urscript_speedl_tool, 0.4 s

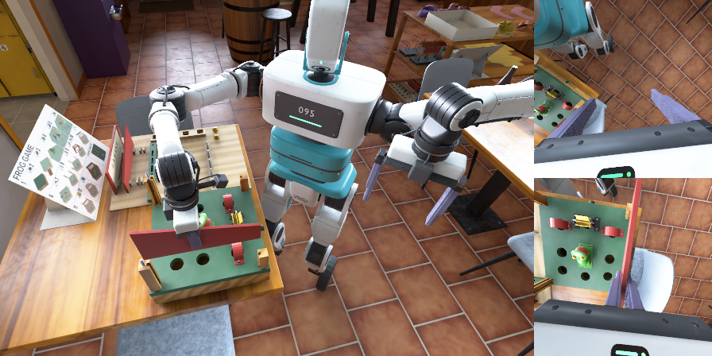R -165 661 398, 0 100 0, 23 0 -97, 8. L 306 520 410, 0 100 0, 88 0 -48, 128. Base. Camera 939, 2 73 69, 100 -2 0

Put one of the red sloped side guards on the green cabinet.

speedl(in_tool([0.001, 0.001, 0.063, 0.00, 0.00, 0.00]), a=5) # right
rq_move(255) # right
speedl(in_tool([0.000, 0.000, 0.000, 0.00, 0.00, 0.00]), a=5) # left
rq_move(0) # left
set_base([0.000, 0.000, 0.000])
